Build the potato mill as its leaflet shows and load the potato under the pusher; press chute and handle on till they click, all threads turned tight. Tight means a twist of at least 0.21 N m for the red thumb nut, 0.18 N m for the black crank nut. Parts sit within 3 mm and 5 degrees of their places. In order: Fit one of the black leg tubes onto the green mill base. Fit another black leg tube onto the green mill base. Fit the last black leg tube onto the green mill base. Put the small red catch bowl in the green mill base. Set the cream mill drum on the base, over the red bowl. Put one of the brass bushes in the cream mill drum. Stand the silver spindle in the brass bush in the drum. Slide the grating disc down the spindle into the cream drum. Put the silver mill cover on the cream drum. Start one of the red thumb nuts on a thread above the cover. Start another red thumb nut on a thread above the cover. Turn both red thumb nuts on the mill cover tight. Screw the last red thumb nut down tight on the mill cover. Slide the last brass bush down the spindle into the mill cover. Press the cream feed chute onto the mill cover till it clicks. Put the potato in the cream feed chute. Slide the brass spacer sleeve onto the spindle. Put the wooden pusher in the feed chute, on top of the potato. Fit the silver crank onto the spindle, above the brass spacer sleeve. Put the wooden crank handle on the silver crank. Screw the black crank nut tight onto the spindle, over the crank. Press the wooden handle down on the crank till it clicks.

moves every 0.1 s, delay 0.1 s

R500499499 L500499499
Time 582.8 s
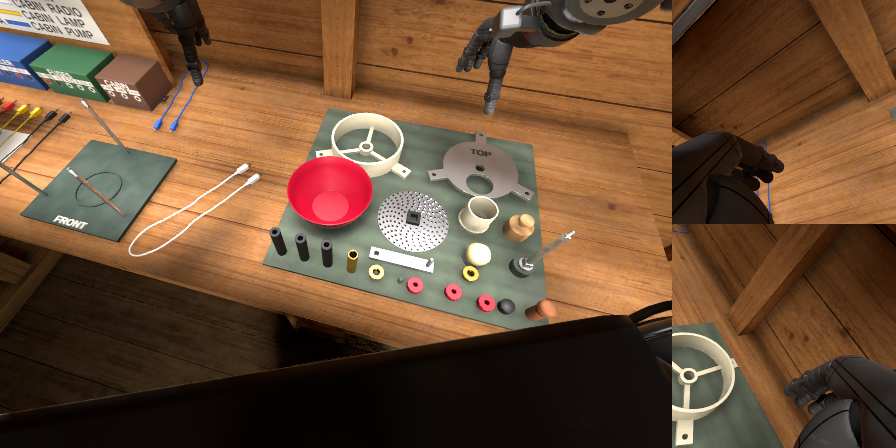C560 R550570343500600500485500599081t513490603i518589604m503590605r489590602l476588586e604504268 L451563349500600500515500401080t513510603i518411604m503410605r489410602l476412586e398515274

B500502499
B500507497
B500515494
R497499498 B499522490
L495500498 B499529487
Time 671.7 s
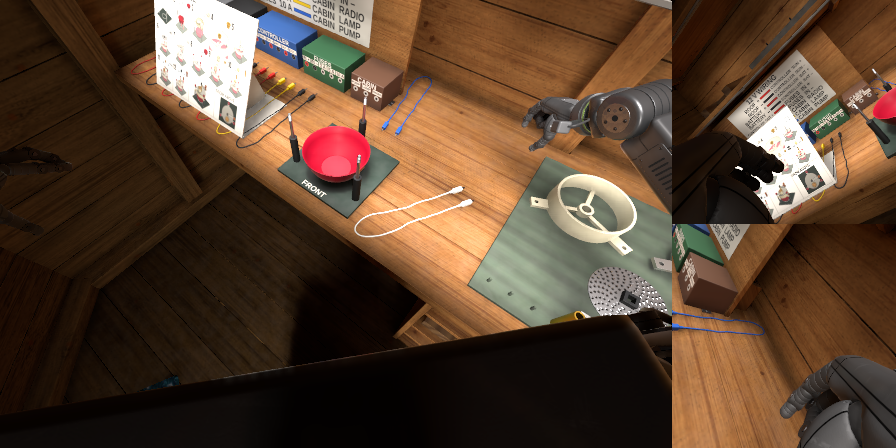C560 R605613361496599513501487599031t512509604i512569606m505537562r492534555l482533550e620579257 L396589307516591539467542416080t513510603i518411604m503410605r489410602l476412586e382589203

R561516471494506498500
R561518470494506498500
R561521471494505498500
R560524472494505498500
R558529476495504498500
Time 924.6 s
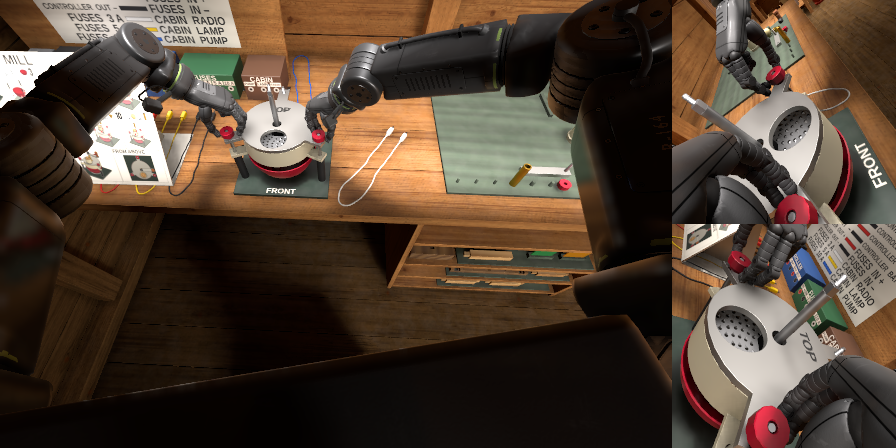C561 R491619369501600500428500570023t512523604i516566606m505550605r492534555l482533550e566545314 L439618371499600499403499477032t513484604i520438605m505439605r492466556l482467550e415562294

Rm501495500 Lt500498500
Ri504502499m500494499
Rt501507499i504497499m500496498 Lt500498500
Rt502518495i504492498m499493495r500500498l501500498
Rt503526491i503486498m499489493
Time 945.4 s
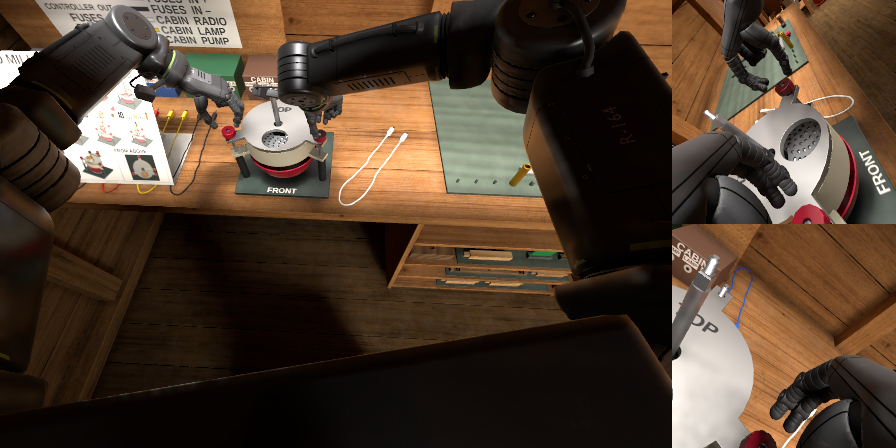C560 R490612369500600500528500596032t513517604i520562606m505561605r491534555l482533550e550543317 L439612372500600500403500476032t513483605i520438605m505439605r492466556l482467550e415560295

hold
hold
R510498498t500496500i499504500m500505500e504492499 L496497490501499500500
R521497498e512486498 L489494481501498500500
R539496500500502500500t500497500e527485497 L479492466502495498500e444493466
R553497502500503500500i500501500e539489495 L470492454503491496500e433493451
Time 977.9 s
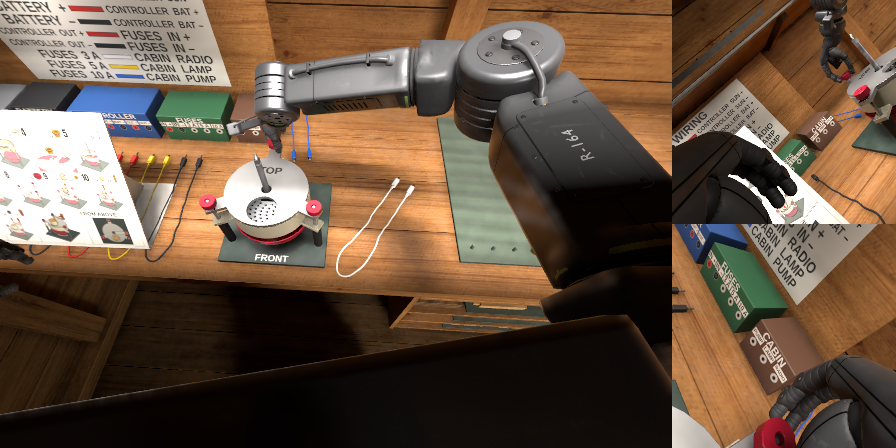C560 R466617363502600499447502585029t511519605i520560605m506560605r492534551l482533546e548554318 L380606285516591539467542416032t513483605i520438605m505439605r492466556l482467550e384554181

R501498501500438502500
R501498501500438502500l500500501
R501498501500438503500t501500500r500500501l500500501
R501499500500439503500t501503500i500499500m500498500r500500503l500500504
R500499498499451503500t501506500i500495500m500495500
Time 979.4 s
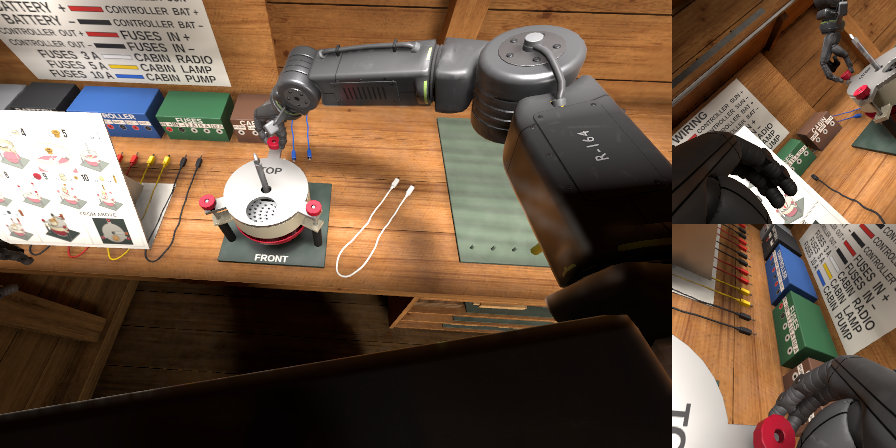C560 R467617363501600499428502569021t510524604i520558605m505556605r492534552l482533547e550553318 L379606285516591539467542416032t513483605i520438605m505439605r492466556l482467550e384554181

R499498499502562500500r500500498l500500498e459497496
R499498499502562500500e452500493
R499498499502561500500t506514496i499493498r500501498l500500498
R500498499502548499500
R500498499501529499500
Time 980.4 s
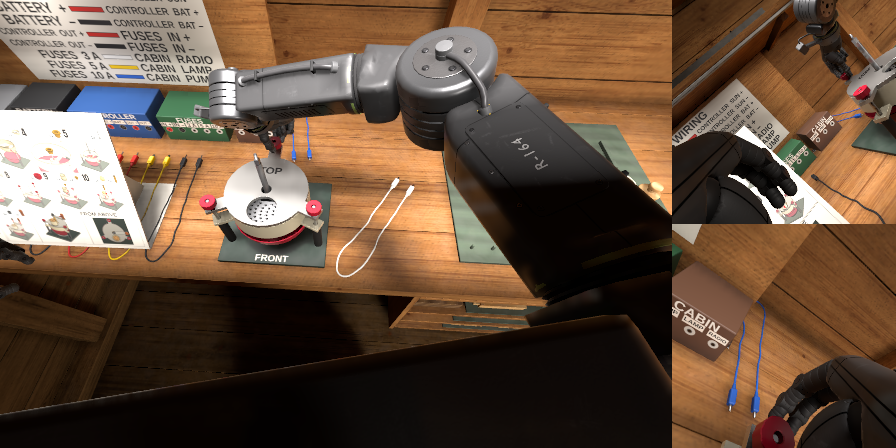C560 R466617363500600500533500594021t510523604i520557605m505555605r491535548l482534544e528553315 L379607285516591539467542416032t513483605i520438605m505439605r492466556l482467550e384554182

R500499500500498500500t501502500i500499500m500499500
R500499500500482500500t500499500i500501500m500501500e518505504
R500499500500462500500t500499500i500502500m500502500
R501499499500447500500t501499500i500502500m500502500
R502499499500440500500t501499500
R502499499500438500500e541498505
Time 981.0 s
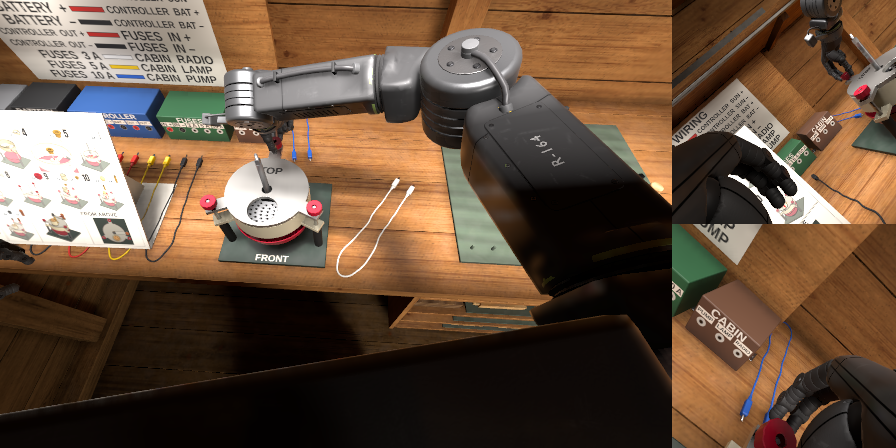C560 R466618363500600500492500600027t510520604i520560605m505558605r491535548l482534544e541554318 L380607285516591539467542416032t513483605i520438605m505439605r492466556l482467550e384554182

R502498499500438501500i500499500
R502498499500438501500
R501498500500438502500
R501498500500438502500
R501498500500438502500
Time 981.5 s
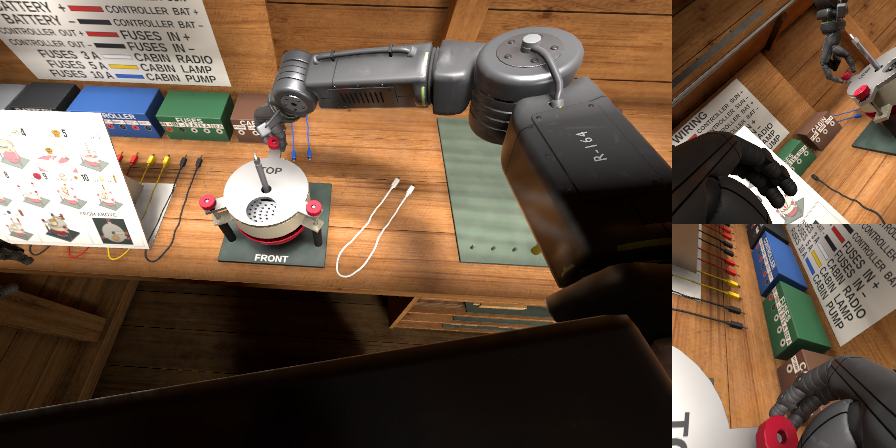C560 R466617362502600499423502563027t511520604i520560605m504559605r491535548l482534544e550555318 L379606285516591539467542416032t513483605i520438605m505439605r492466556l482467550e384554181

R501498500500438502500m501499499
R501499499500441502500t502503500i499500500m501500500r500499508l500499506
R500499498500456503500t502505500e457507494
R500499497500478502500
R501499498501509501500t501500500r500500502
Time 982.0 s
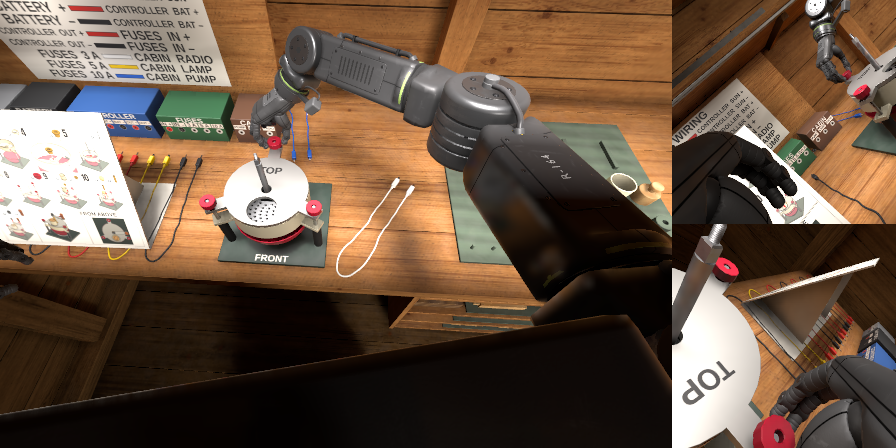C560 R466617363501600500401501486025t512521604i520560605m505559605r492534553l482533548e540565316 L379606285516591539467542416032t513483605i520438605m505439605r492466556l482467550e384554181

R502499499501535500500t501506498i500497499m500497499
R502499498500552500500t501512497i500494499m499494498r500500497l501500498
R501499497500559501500t502515496i500493499m499493498e529468505
R500498497500560502500
R500499497501559502500i499492498r500500498l501500498
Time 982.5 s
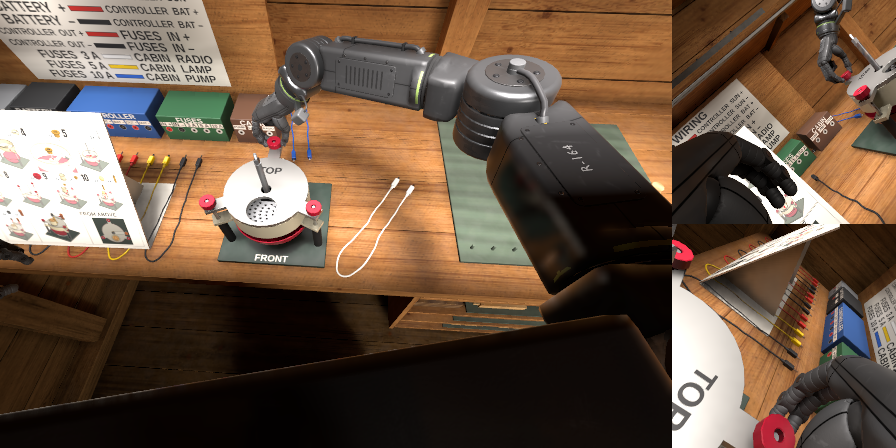C560 R466617363502600500404502529021t511524604i520559605m505557604r492534553l482533548e549559318 L379606285516591539467542416032t513483605i520438605m505439605r492466556l482467550e384554181

R500499497501559502500r500500498
R500499498501561501500r500500498l500500498e476483498
R500498499501562501500t505513496r500500498l500500498
R500498499502562500500e458498495
R500498500502562500500r500500498l500501498
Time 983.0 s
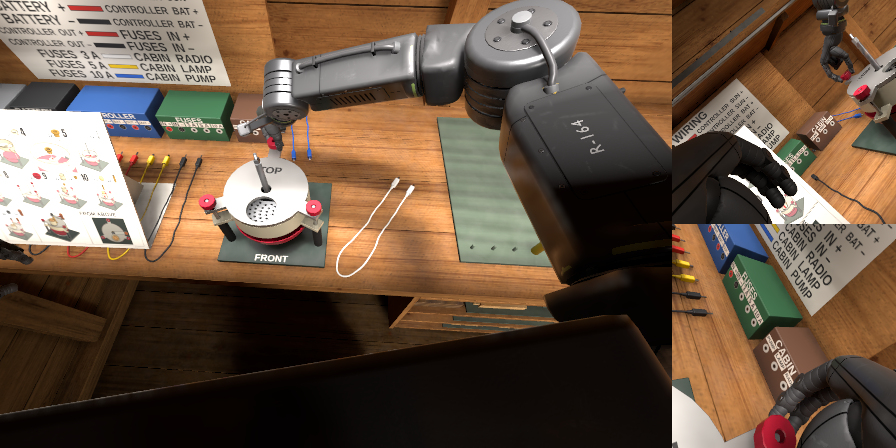C560 R466617363500600498460502591021t510524604i520558605m505557605r492534551l482533545e544548318 L379606285516591539467542416032t513483605i520438605m505439605r492466556l482467550e384554181

R499498500502560500500t503511497i499494499m500496499e452518490 Le499500502
R500498499501546499500t501505499i500498500m500499500r500501500l501500500
R500499499501525499500t500501500i500501500m500501500r500500501l500499501
R501499499500494499500t501500500i500502500m500502500e507509501
R501499499500467500500t502499500i500503500m500502500
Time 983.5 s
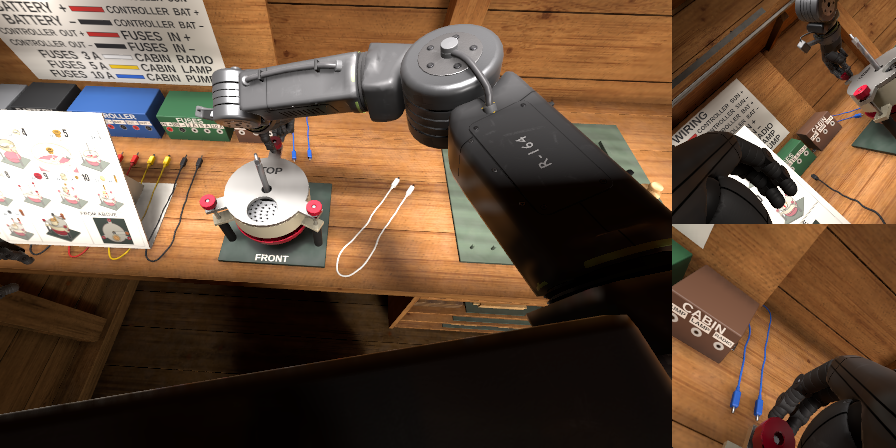C560 R466617363500600500531500595023t509522604i520557605m505556605r492534549l482533544e529553315 L380607285516591539467542416032t513483605i520438605m505439605r492466556l482467550e384554182

R502499499500449500500m500502500
R502499499500442500500i500501500
R502499499500439500500i500499500e541499505
R501499499500438501500t500501500
R502498499500438501500
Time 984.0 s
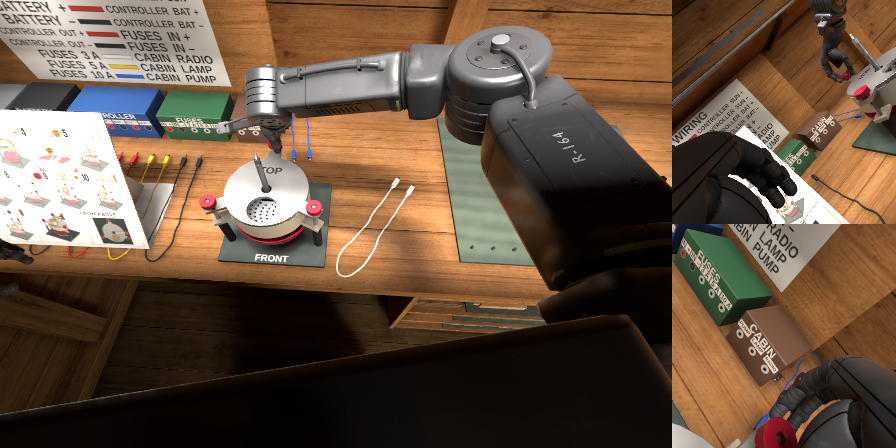C560 R466617363501600499468501595027t511520604i520560605m505559605r492534550l482533545e544554318 L380606285516591539467542416032t513483605i520438605m505439605r492466556l482467550e384554181

R502498500500438501500
R502498501500438502500
R501498501500438502500
R501498500500438503500m500498500
R500499499499439503500t501502500m501498500r500500506l500500505e454520492
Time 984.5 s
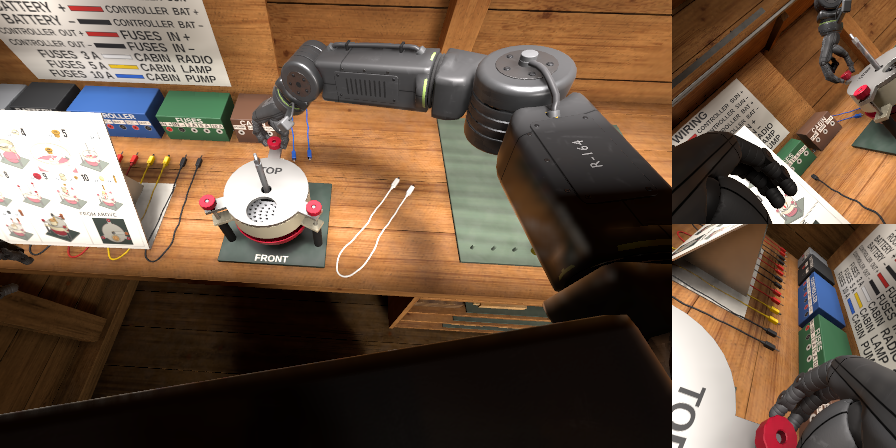C560 R466617363503600500404503526026t511521604i520560605m504559605r492534550l482533545e548562318 L379606285516591539467542416032t513483605i520438605m505439605r492466556l482467550e384554181

R500499498499454503500t501504500i499500500m501496500
R500499497500475502500m501498500
R501499497501506501500t501501500i500499500m501500500
R502499498501533500500t501508498i500496499m500498499r500500499l501500500e535489505
R502499498501551500500t502514496i500494499m500495498r500500497l501500498
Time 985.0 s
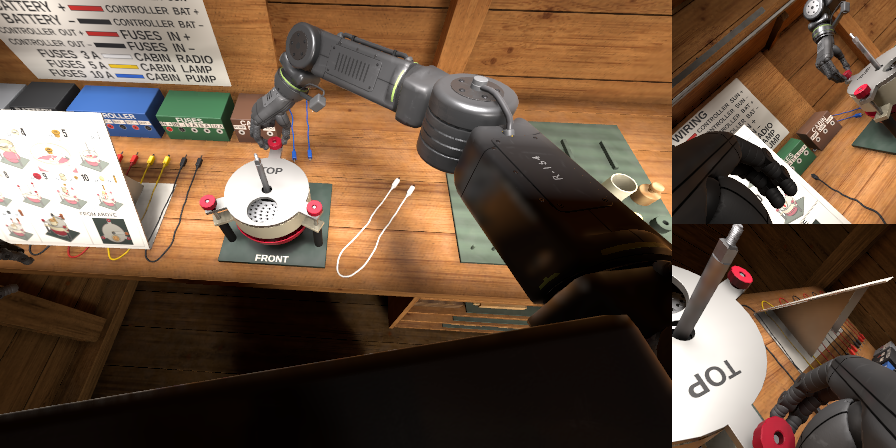C560 R466617363501600500401501487025t512521605i520560605m506558605r492534556l482533550e543564317 L380607284516591539467542416032t513483605i520438605m505439605r492466556l482467550e384554181

R502499497500559501500t502515496i499493499m499494498
R500499496500560502500i499492498m499493498l501500498
R500499496500559502500r500500498l500500498
R500499497501559502500t504514496m500494498r500500498
R500498498501560501500r500500498l500500498e475483499
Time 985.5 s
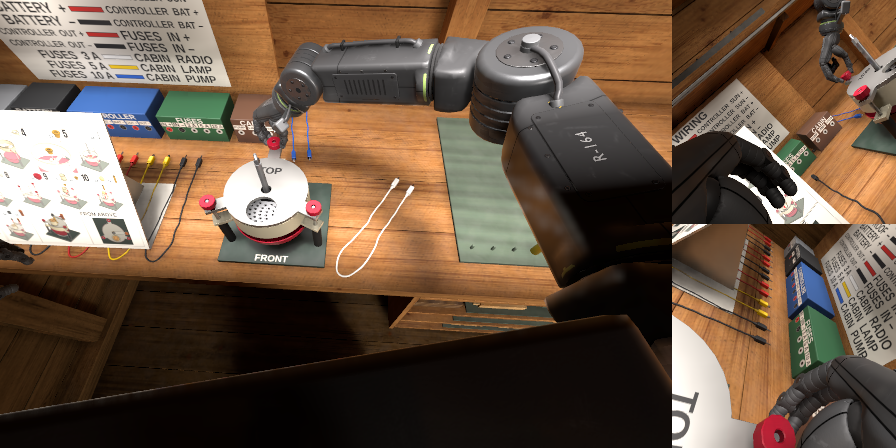C560 R466618363502600499423502564020t510524604i520558605m505556605r492534552l483533547e549551318 L379607285516591539467542416032t513483605i520438605m505439605r492466556l482467550e384554181

R500498498502562501500
R500498499502562501500t505514496r500500498l500501498e460496495
R499498499502562500500
R499498499502561500500
R500498499501546499500t505515496i499494499r500501498l500501499e463521491 Le499500502
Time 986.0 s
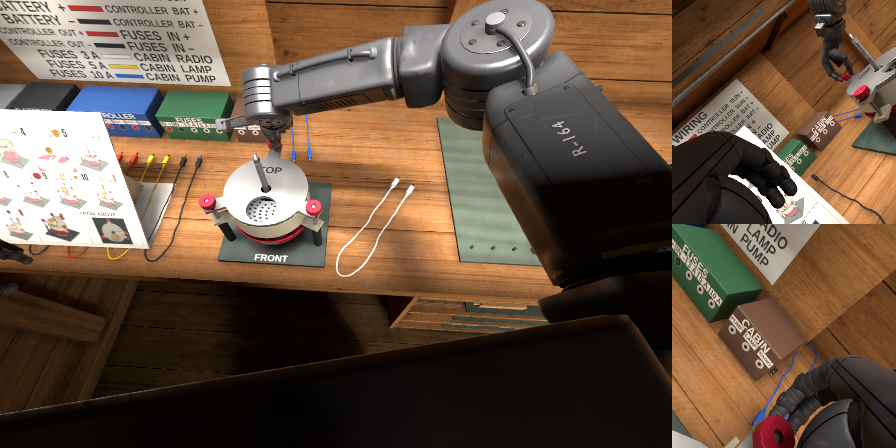C560 R466617363500600499501501600021t510523604i520557605m505556605r492534550l482534544e533549317 L379606285516591539467542416032t513483605i520438605m505439605r492466556l482467550e384554182

R500498499501527499500
hold
hold
Rt507515496r499501499l500501499
hold
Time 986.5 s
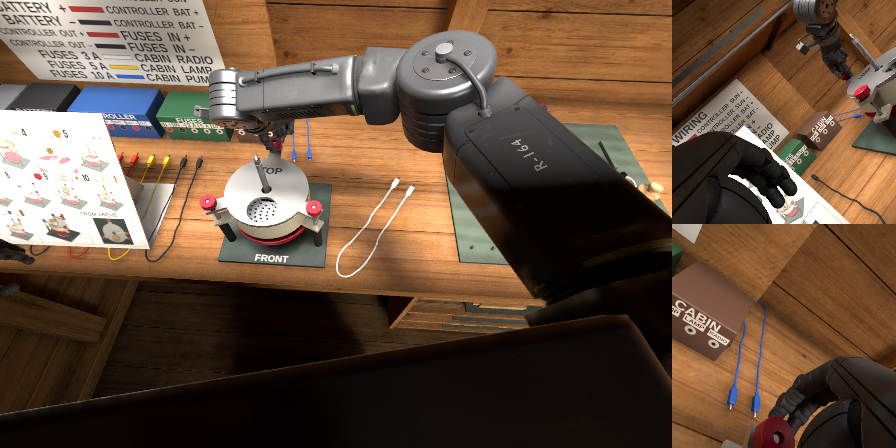C560 R466618363500600500533500594021t510523604i520557605m505556605r492534548l482535543e528554315 L380607285516591539467542416032t513483605i520438605m505439605r492466556l482467550e384555182

Rt504509498i499496499m500497499
R500499500500501500500t500502500i500499500m500499500r501499501l500499501
R500499500500494500500t499499500i500501500m500501500l500499501
R500499500500475500500t500499500i500502500m500502500e522504506
R501499500500456500500t500499500i500502500m500503500
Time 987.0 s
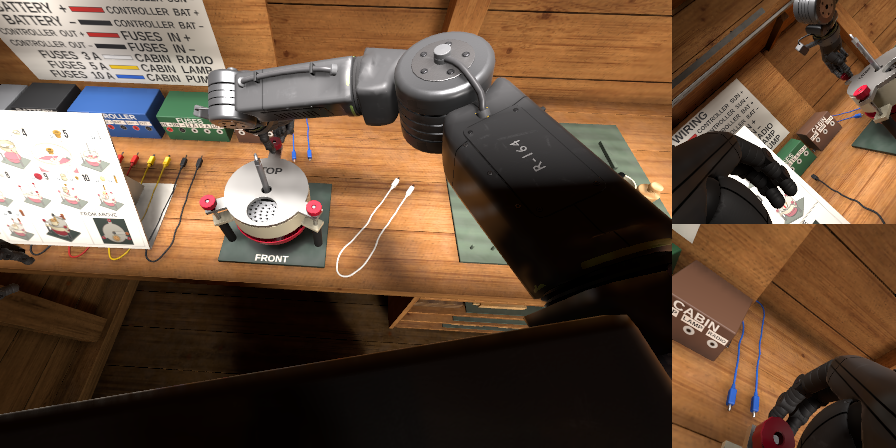C560 R466618363500600500533500595023t509521604i520558605m505556605r492534548l482535543e528554315 L380607285516591539467542416032t513483605i520438605m505439605r492466556l482467550e384555182

R502499499500444501500t501499500i500502500
R502499499500439501500i500501500e545498507
R502499498500437501500t500500499i500499500
R502498499500437501500i500499500
R501498499500437501500t500499500r500500501l500500501
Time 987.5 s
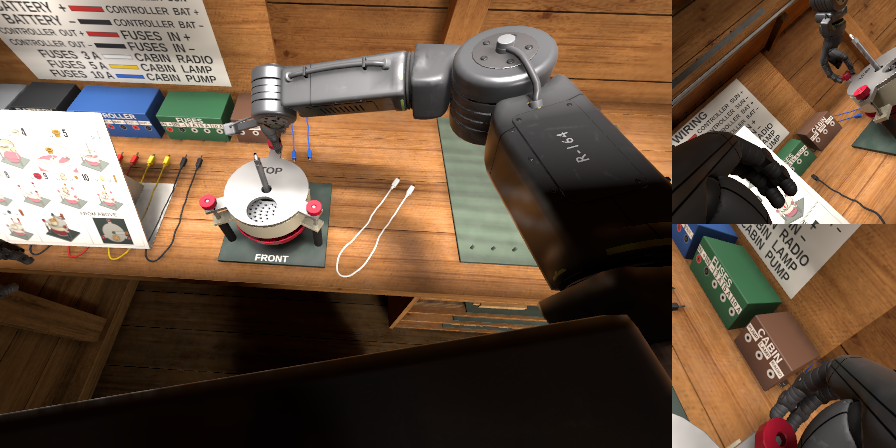C560 R466618363501600499460501592027t510519604i520560605m505559605r492534548l481535544e545554318 L380606285516591539467542416032t513483605i520438605m505439605r492466556l482467550e384555181

R501498500500437502500l501499502
R501498500500437502500r500500502
R501498501500437503500t501500500
R501499500500437502500l500500501
R500499499500444503500t502505500i500498500m500496500r499500505l500499505e449512493
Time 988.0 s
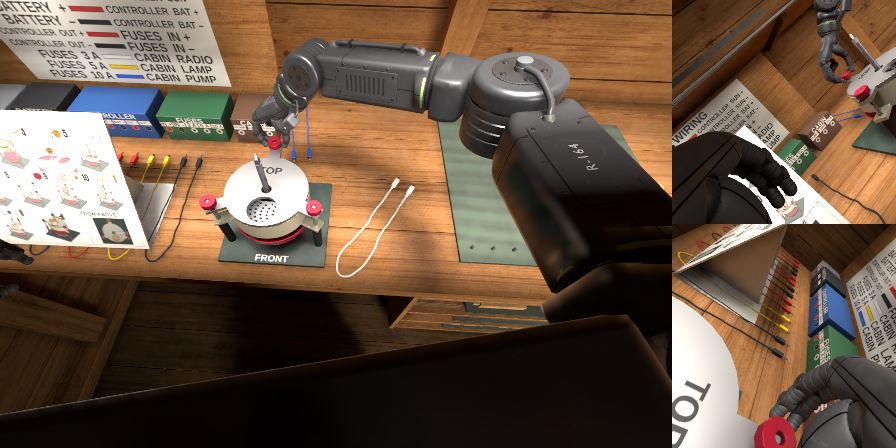C560 R466617363503600500403503526028t510518604i520560605m505559605r492534550l482534545e549562318 L379606285516591539467542416032t513483605i520438605m505439605r492466556l482467550e384555181

R500499497500461503500i500499500
R501498497500487502500i500499500m501500500
R502499498500518500500t501504499i500498499m500499499
R502499498501542499500t501510498i499495499m500497499r500500499l500501498e541488507
R502499498501556500500t502515496i499493499m500493498r500500497l501500498
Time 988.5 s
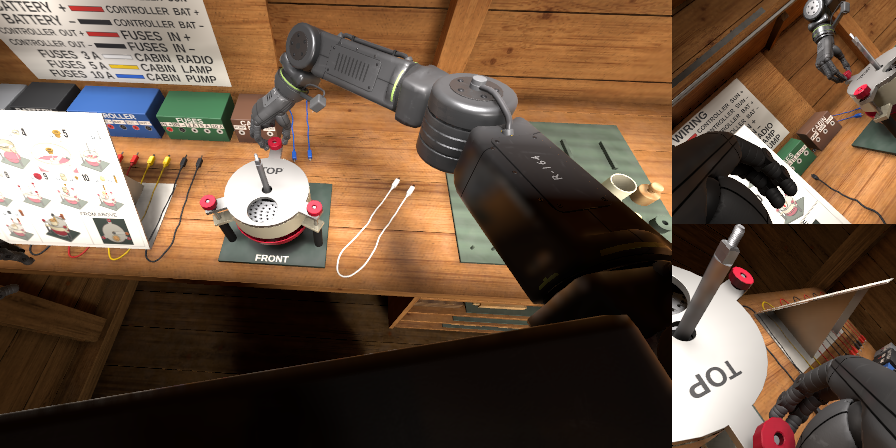C560 R466617363501600500401501483026t512520605i520559605m505558605r492534555l482533550e540565316 L380607285516591539467542416032t513483605i520438605m505439605r492466556l482467550e384555181

R501499497501560502500l501500498
R501499497500560503500t502514496i499491498m500492497r500500498l501500498
R500499497500560502500r500500498e493463501
R500499498500561502500i499492498r500500498l500500498
R500499498501562501500r500500498l500500498
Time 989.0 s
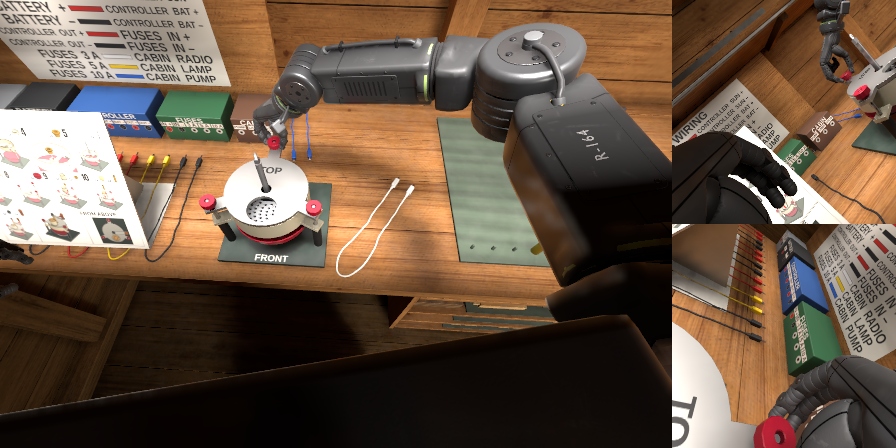C560 R466618363502600499427502568023t511522604i520558605m505557605r492534552l483533547e548550318 L379606285516591539467542416032t513483605i520438605m505439605r492466556l482467550e384554181

R501498499502562501500e464494497
R501498499502563500500r500500498l500500498
R500498500502563500500
R500498499501558499500t502510498i499495499m500495499e454521490 Le499500502
R501499499501540499500t500503500i500499500m500499500r500500501l500500501
